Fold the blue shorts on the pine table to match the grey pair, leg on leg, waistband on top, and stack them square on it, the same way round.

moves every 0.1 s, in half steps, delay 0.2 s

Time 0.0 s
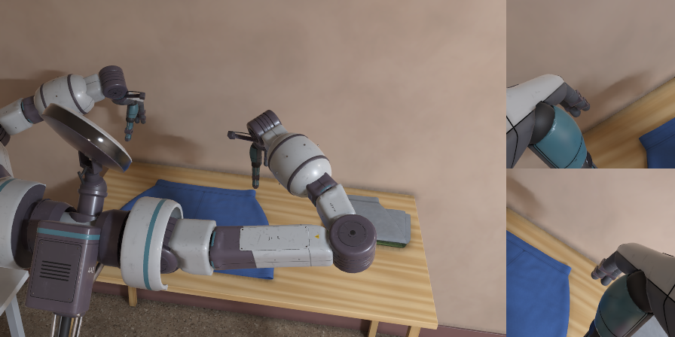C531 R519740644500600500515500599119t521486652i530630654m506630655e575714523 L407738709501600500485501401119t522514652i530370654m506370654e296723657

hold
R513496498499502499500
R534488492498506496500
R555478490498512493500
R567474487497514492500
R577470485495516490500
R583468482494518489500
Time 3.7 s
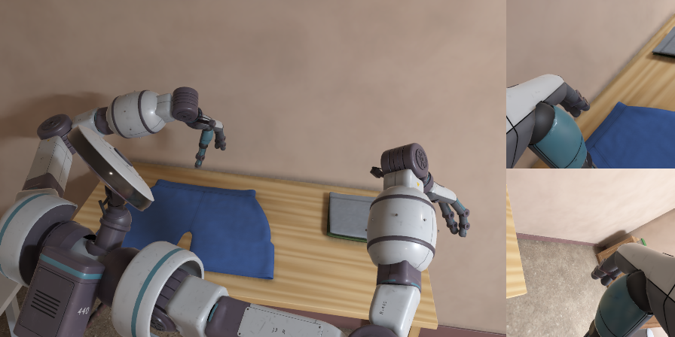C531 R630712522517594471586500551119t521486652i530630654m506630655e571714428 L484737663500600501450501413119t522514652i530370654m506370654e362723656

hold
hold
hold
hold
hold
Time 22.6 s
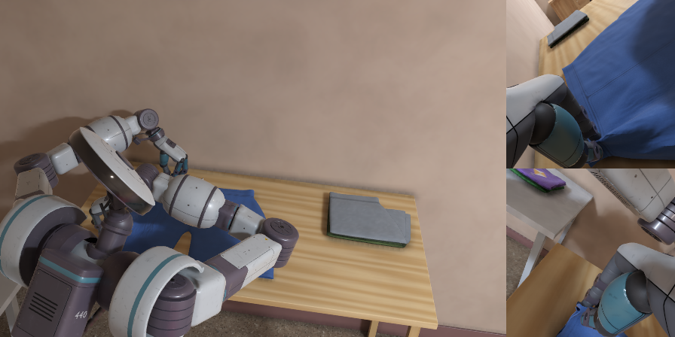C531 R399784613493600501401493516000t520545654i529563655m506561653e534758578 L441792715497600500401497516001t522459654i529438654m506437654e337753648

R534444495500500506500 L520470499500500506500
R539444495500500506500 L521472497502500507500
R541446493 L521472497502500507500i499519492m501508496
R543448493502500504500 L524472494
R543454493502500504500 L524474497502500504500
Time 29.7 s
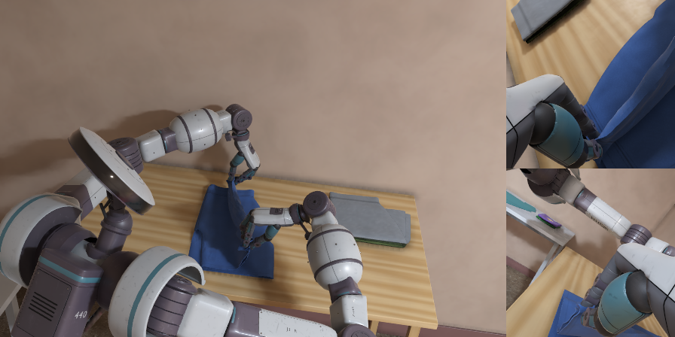C531 R513776597456589506412455513000t520545654i529563655m506561653e578775490 L501785706456590507411456514000t522457654i528435655m506438654e408737652

R492490501 L494494500
R482482503500500497500 L490490502
R472474505 L483486504500500497500
R468470503500500494500 L482486503500500494500
R463468505 L479486503500500494500
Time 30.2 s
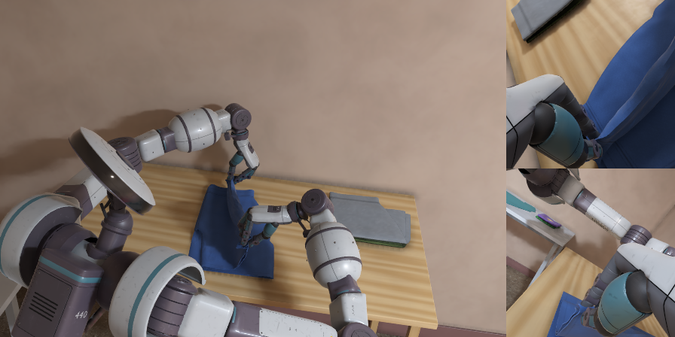C531 R510773597457590506411457513000t520545654i529563655m506561653e578774493 L499784706457590507411456514000t522457654i528435655m506438654e406737652

R461466505500502494500e504482525 L478484504498500496500
R459466507500502494500e504482525 L476484506498500496500
R457462507500500494500e503482532 L473482506500500494500
R451462507500500494500e499484537 L472482505498500493500e461492508
R448464507500500494500e498484541 L471482506498500493500
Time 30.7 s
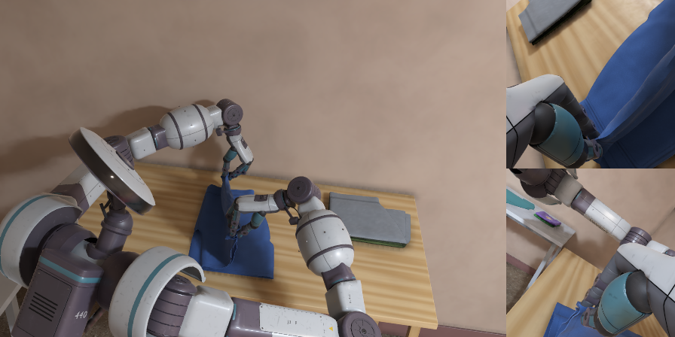C531 R500764599462592506409461514000t520545654i529563655m506561653e579770500 L494780707461592507409461514000t522457654i528435655m506438654e397737654

R447464509500500494500e497482546 L471480506498500493500
R445466508500500494500e496482547 L469482505
R442466508500500494500e494480549 L469482505498500493500
R441466509500500494500e493478553 L466482505498500493500
R441470509500500494500e492478554 L466484505498500493500
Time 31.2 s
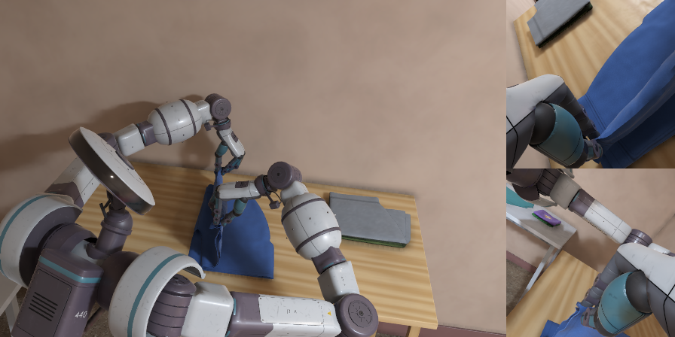C531 R487755600467594505407467514000t520545654i529563655m506561653e578765512 L486776708466594506407466514000t522457654i528435655m506438654e388736655

R441470509500500494500e491478553 L468484506498500493500
R444472509500500494500e488476553 L469484505498500493500
R442474508500500494500e488476553 L469484505500500494500
R444478509500500494500e486476552 L470486503500500494500
R447478509500500494500 L472486505498500496500
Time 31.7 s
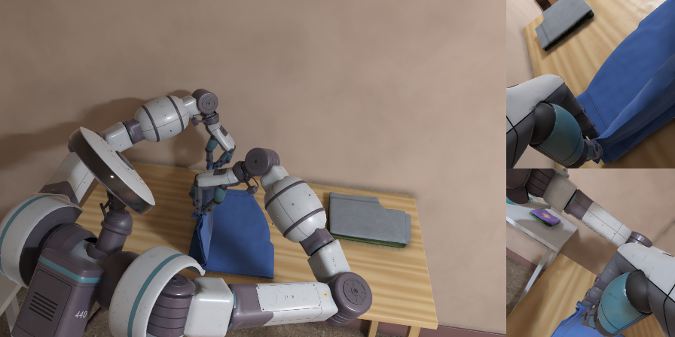C531 R472748602473596505405472514000t520545654i529563655m506561653e575759526 L478772709472596505405472515000t522457654i528435655m506438654e377737656

R452480509498500496500 L475486504498500496500
R454484507498500496500 L475488504498500496500
R459486507500502497500 L478492504500500494500
R465488506 L482492503
R479492503501500499500 L489496501
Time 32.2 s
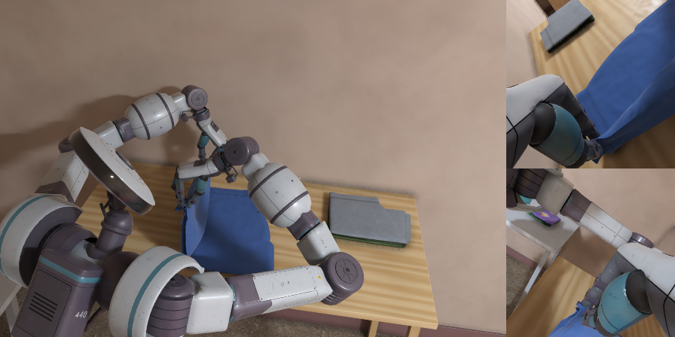C531 R460744604477597503404477515000t520545654i529563655m506561653e571753538 L472769710477597504404476515000t522457654i528435656m506438654e370737656

hold
R501500499500500500500
hold
hold
L499500501499500499500
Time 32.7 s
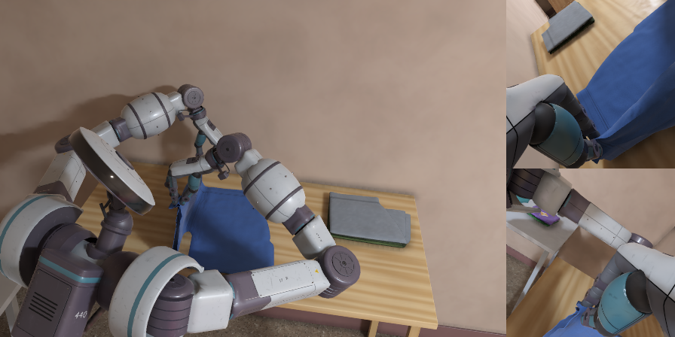C531 R458743605478597504404477515000t520545654i529563655m506561653e570753540 L471768710477597504404477515000t522457654i528435656m506438654e369737656

hold
L500500500
hold
hold
hold
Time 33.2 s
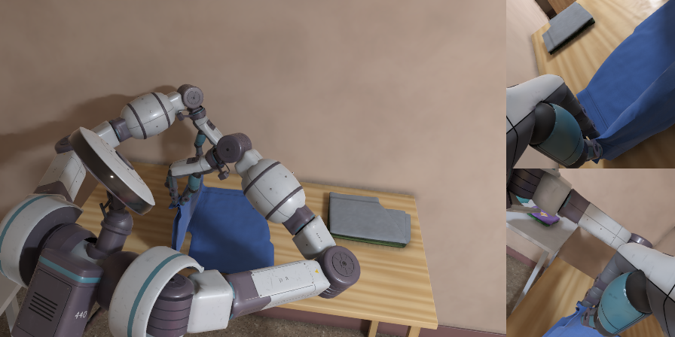C531 R457743605478597504404477515000t520545654i529563655m506561653e570753540 L471768710478597503404477515000t522457654i528435656m506438654e369737656

hold
hold
hold
hold
hold
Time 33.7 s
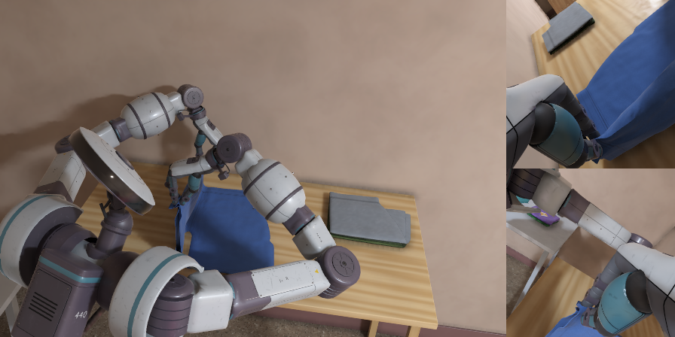C531 R457743605478597504404477515000t520545654i529563655m506561653e570753540 L471768710478597503404477515000t522457654i528435656m506438654e369737656

hold
hold
hold
hold
hold
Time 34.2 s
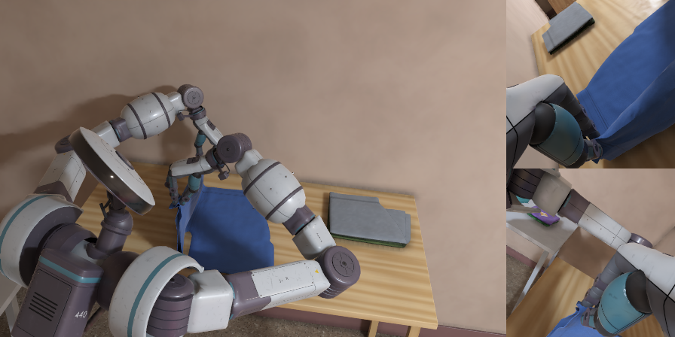C531 R457743605478597504404477515000t520545654i529563655m506561653e570753540 L471768710478597503404477515000t522457654i528435656m506438654e369737656

hold
hold
hold
hold
hold
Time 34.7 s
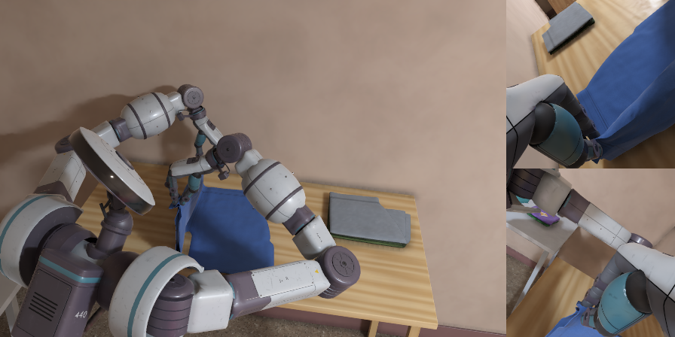C531 R457743605478597504404477515000t520545654i529563655m506561653e570753540 L471768710478597503404477515000t522457654i528435656m506438654e369737656

R507506498501500501500 L504502501
R515512498500500503500 L508504499500500503500
R522516496500500503500 L513506498
R524518494500500503500 L513506498502500504500
R525518493500500503500 L511508499
R527520494499500504500e512518465 L514508499500498503500
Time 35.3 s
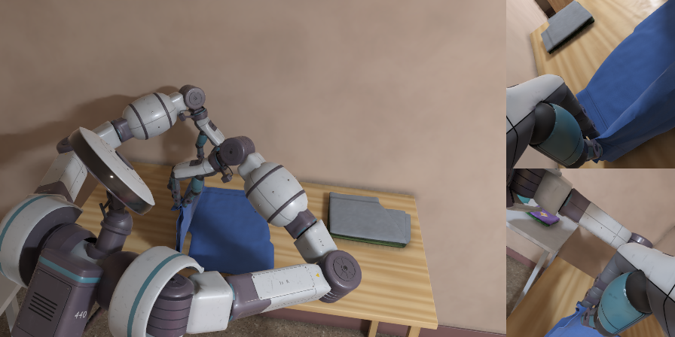C531 R461746604476597504404476515000t520545654i529563655m506561653e571756536 L473769710476597503404476515000t522457654i528435656m506438654e371737656

R531520495500500506500e512518462 L515510498499498504500
R534520495e512518462 L517510496500500506500
R535520494500500503500e512518462 L517510496
R535518494500500503500 L518510497502500504500
R535522494500500503500 L518512497502500504500
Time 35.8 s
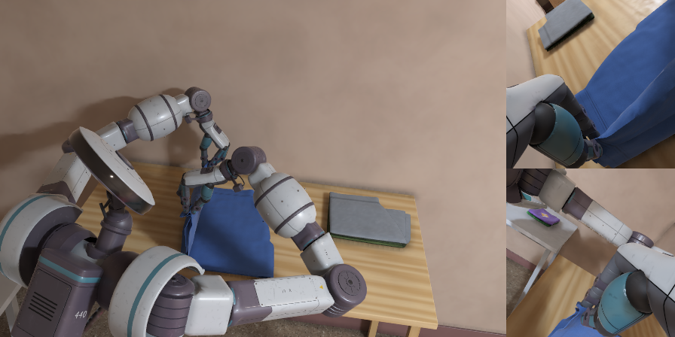C531 R468751603472596504405472515000t520545654i529563655m506561653e574761527 L476772709473596503405472515000t522457654i528435656m506438654e376737656

R538524493502500504500 L520512496502500504500
R538526493500500506500 L518514497502500504500
R538526493500500506500 L521514497500500506500
R538530493 L522516496500500506500
R538534493500500503500 L524518497500500506500
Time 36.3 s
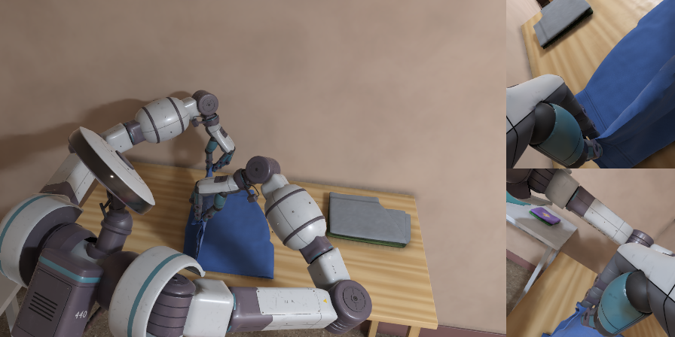C531 R477756601468595505406468515000t520545654i529563655m506561653e576766517 L480775709469595504406469514000t522457654i528435656m506438654e382738656

R535534494502500504500 L521518497502500504500
R535534494500500506500e506516457 L524518497502500504500
R535534494500500506500 L521518497503500505500
R538534493 L522518496502500507500
R535534494500500503500 L522518496
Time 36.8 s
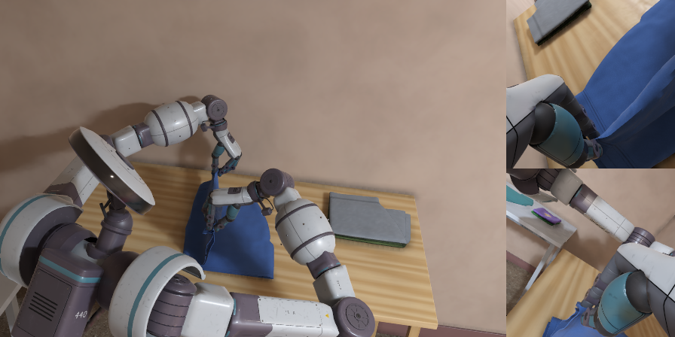C531 R486765600464593505408464514000t520545654i529563655m506561653e577771506 L486779708465594505407465514000t522457654i528435655m506438654e389738655

R535534494502500504500 L521518497500500503500
R534534495 L521516497500500503500
R534532495500500503500 L521516497502500504500e527494497
R532532494500500503500 L520516496502500504500
R532532494500500503500 L520514496
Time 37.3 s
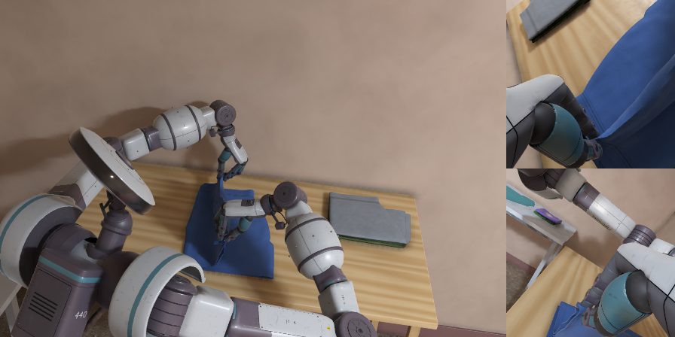C531 R495773599461592506409461514000t520545654i529563655m506561653e577775498 L491784708462592505409461514000t522457654i528435655m506438654e396739654

R531532492500500503500 L518514497500500503500
R529530494500500503500e501504474 L518514497500500503500
R528530495500500503500e501502477 L518516497502500504500
R528526495 L515514498
R525526496500500503500 L514512496500500503500
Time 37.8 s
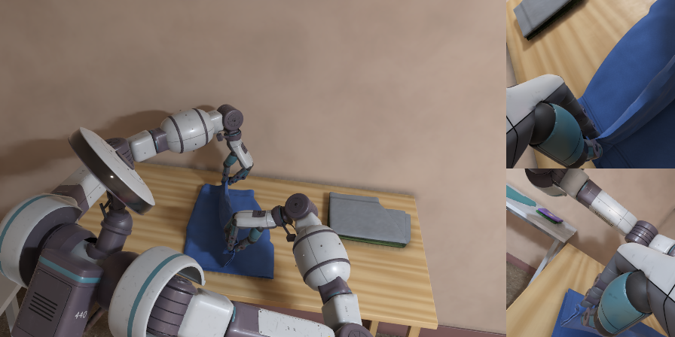C531 R503782597458591507411458514000t520545654i529563655m506561653e577777492 L496788707458591506410458514000t522457654i528435655m506438654e402739653

R522526496 L514512496500502503500
R522524496500500503500 L513512498
R522522496 L511512499500500503500
R520520496 L508512499
R514516496500500500500 L510510498500500503500
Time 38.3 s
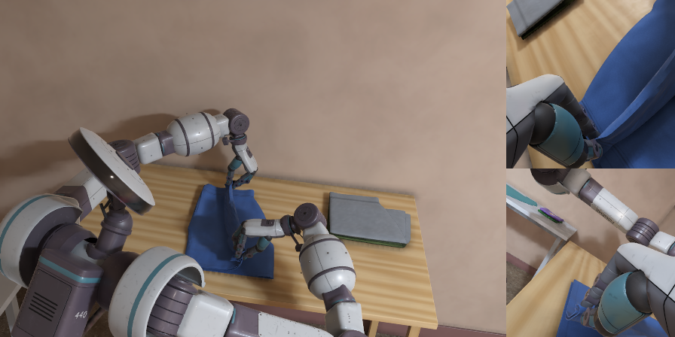C531 R509788597456589507412455514000t520545654i529563655m506561653e577779488 L499791706457590506411456514000t522457654i528435655m506438654e406740652

R510510498 L506506500501500501500
hold
hold
hold
hold
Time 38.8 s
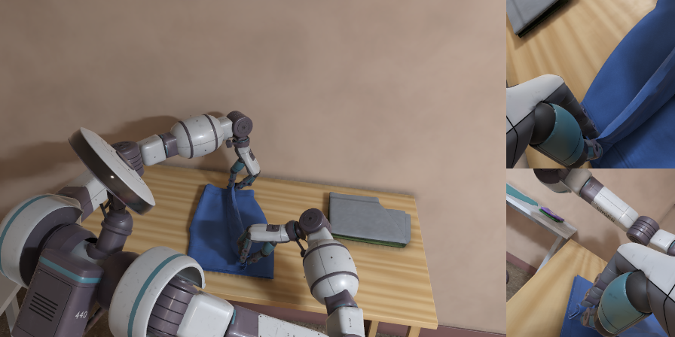C531 R511791596456589507412455514000t520545654i529563655m506561653e576780486 L501792706456589506412455514000t522457654i528435655m506438654e408740651

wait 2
R504504498 L501502501
R507506498500500497500 L503504500500500497500
R511510496498500496500 L506508500500500494500
R511512496498500493500 L507508501498500493500
R514514496498500493500 L507510501498500493500
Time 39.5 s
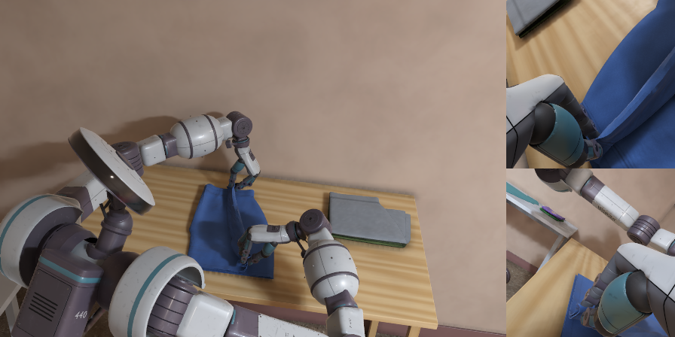C531 R512792596457590507411456514000t520545654i529563655m506561653e577779486 L502793706457590506411457514000t522457654i528435655m506438654e408741651

R514512496498500493500 L507508501500500494500
R511512496498500493500 L506508500500500494500
R508510497 L504506501500500494500
R505506497500500497500
hold
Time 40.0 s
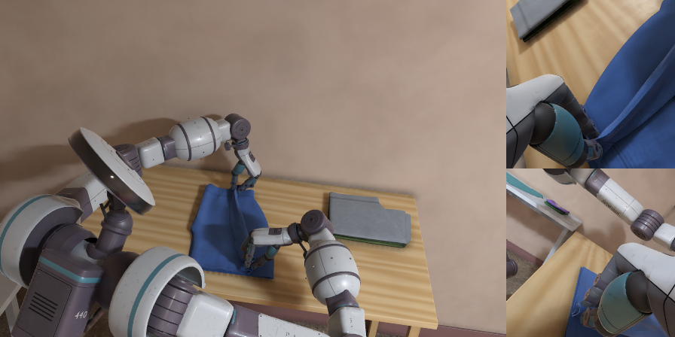C531 R515795595462592506409462514000t520545654i529563655m506561653e577779485 L503795706462592505409462514000t522457654i528435656m506438654e406743652

hold
hold
R500498500500500497500t504526490i500482493m500496498 L500500500500500497500t502471489i501519492m500505497
R500498500498500493500t502509495i501501499m500509500 L500500500500500494500t500488495i502503497m500492499
R500498500498500490500t501489500i501516501m500520502 L500500500499500492500t499509499i501485500m500484500
R500498500498500490500t501482500i501521500m500525501 L501500499499502492500t497517499i499478499m500480500
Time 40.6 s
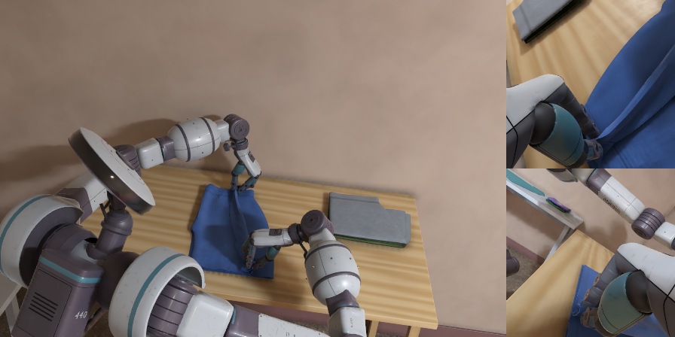C531 R516795595465594505408465514000t520547652i529566655m506566653e577778486 L504795706465594505407465514002t524455653i531433656m506433654e405744652

R501498499499500492500t501478501i500524499m500520501e506486502 L500500500498502490500t498520500i498479499m500483500
R501500499498500493500t500489500i500513499m500510500 L503498500498500490500t499512500i499487499m500487501
R507500498498500493500m500503500 L506500500t500503500i500496500m500494501
R511500499500500494500 L513500498500500494500
R518500497500500494500i500499500m500499500 L517502496500500494500i500501500
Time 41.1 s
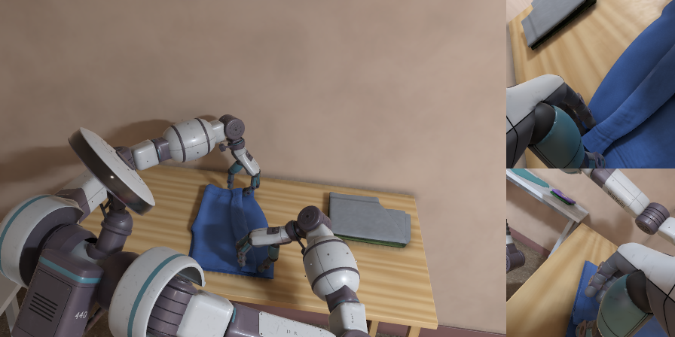C531 R517795595471596504405471515041t521527653i530589655m506589654e578775487 L504795706471596505405471515042t521474653i530410654m506412654e402746652

R520502496500500494500 L518500495500500494500
R521500494498500493500 L520500496500500494500
R522500496498500493500 L521500497498500493500e510498498
R525500496498500493500 L522502496498500493500
R527500497498500493500 L524500494498500493500
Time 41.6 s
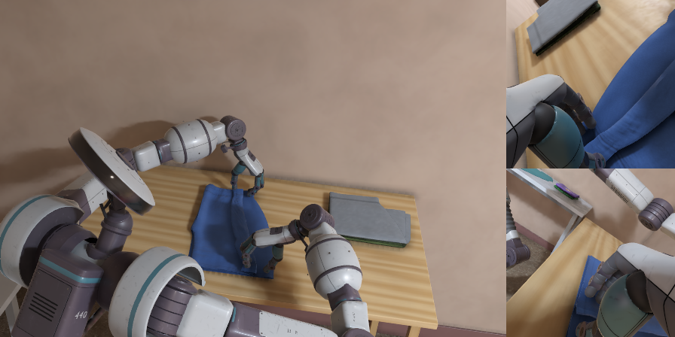C531 R522795594476597504404476515040t521527653i530588655m506588654e579773486 L509796705476597504404476515041t521473653i530412654m506412655e403747652

R528500495498500493500 L525502496499500492500
R528500495499500492500 L525500496499500492500
R528502495499500492500 L525502496499500492500
R528502495498500490500 L528500493498500490500
R529502494498500490500 L529500494498500490500
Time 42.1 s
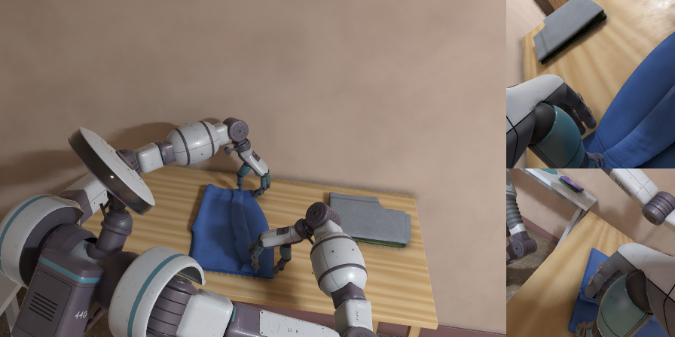C531 R529796593483598503403483515040t521527653i530588655m506588654e580771485 L516796704483598503403483515041t521473653i530412654m506412655e406748651

R531500495498500490500 L528500495499500492500
R529500494499500492500e505482494 L527500497499500492500
R528500495499500492500 L525502496499500492500
R528500495499500492500 L525502496498500490500
R525500496497500492500 L525502493498500493500
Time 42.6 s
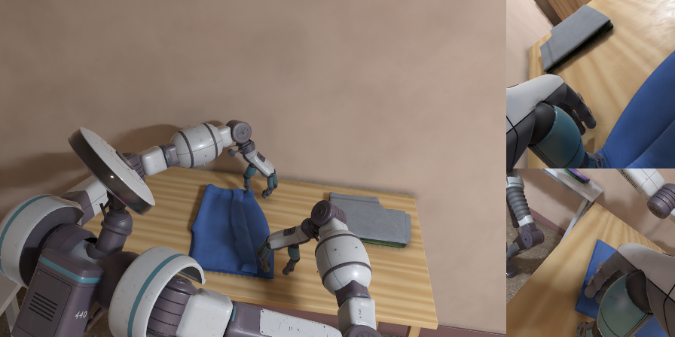C531 R537796592490600502402490515040t521527653i530588655m506588654e581768483 L523796703490600502402490515041t521473653i530412654m506412655e409750650

R525500496498500493500 L524500494498500493500
R524500497498500493500 L522500496498500493500
R522502496498500493500 L521500497499500492500
R520500496498500493500 L520500496
R518500497500500494500 L517500496500500494500
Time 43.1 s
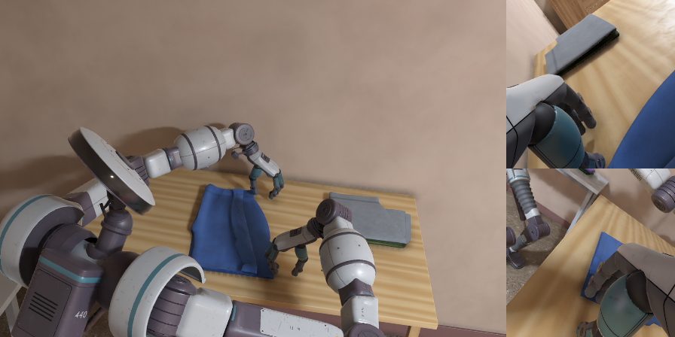C531 R544796591497600500401497515040t521527653i530588655m506588654e581766483 L530796702497600500401497515041t521473653i530412654m506412655e413752648

R515500498500500494500 L514500496
R510502498 L508500499500500497500
hold
L499500501
hold
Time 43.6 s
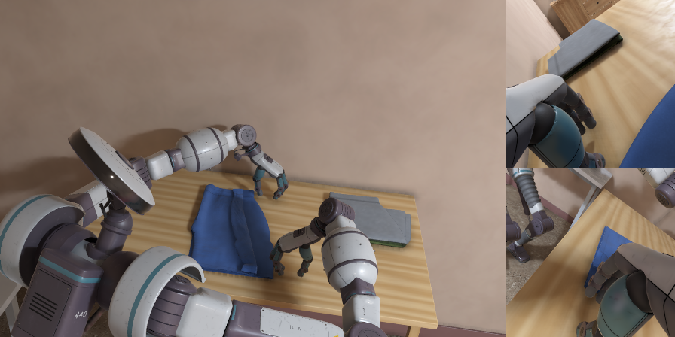C531 R547796590500600500401500515040t521527653i530588655m506588654e582765483 L533796701500600500401500516041t521473653i530412654m506412655e414753648

hold
R495492503t500497500i500504500m500504500 L496492496500498497500t500504500i500496500m500496500
R489482506500500497500t500493500i500508500m500508500 L493484493498496496500t500507500i500493500m500492500e472496510
R484474510500500494500t500490500i500511500m500511500 L487476491498496496500t500510500i500490500m500489500
R482472511500500494500t500489500i500511500m500511500 L485472490498496496500t500511500i500489500m500489500
